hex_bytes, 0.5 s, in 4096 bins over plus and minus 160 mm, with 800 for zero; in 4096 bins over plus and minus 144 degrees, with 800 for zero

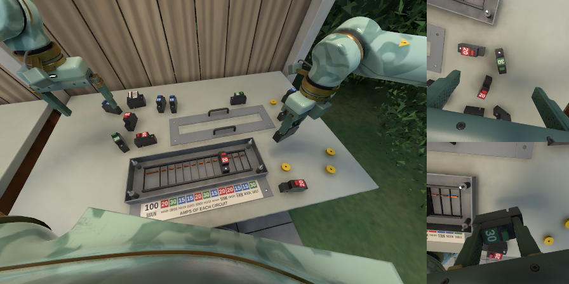R 230 330 276, -1 100 0, 87 0 49, 43. L -349 280 305, -1 100 -1, -96 -1 -26, 110. Base. Head 9 56. Camera 492, 0 83 55, 100 0 0

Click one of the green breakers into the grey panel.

8D948C8047FF7FA55BB75800800800800800800000800800800800800
